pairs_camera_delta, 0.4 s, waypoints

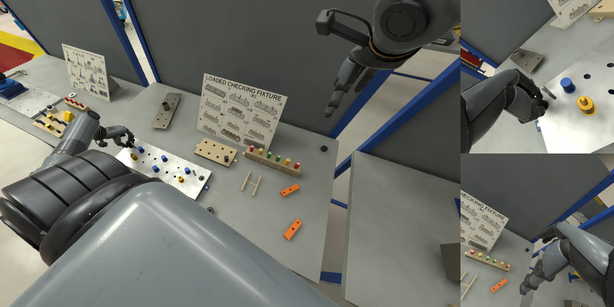R 243 -130 374, 0 55 83, 55 -69 46, 96, tips 17 -13 122, 29 106 123, 6 107 125, -18 107 121. L -520 -53 843, 0 55 84, -43 76 -49, 13, tips 17 -31 123, 25 -62 125, 6 -60 124, -13 -42 57. Base. Camera 728, 0 -55 -83

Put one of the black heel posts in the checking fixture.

R: position x=+0 y=+0 z=+0 | L: position x=+0 y=-1 z=-1 rotation rx=-0.1 ry=+0.0 rz=+0.0 grip=+5 thumb thumb_x=+0 thumb_y=+3 thumb_z=+0 index index_x=+0 index_y=-3 index_z=+0 middle middle_x=+0 middle_y=-3 middle_z=+0 ring ring_x=+0 ring_y=+1 ring_z=+0
